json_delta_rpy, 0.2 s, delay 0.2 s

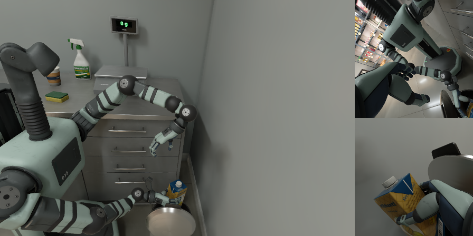R 550 168 535, 67 69 -26, 72 -69 1, 66, tips 12 -3 104, 17 76 106, 3 76 105, -11 77 102. L 471 117 878, 0 0 -100, 88 47 0, 59, tips 13 -3 104, 17 -75 105, 3 -75 105, -11 -76 102. Camera 545 -480 1395, -3 86 -50, 99 9 9

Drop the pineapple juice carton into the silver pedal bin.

{"right": {"position": {"x": 0.1, "y": 0.7, "z": -18.2}, "grip": 0.63}, "left": {"position": {"x": -0.1, "y": 0.0, "z": -16.7}}}
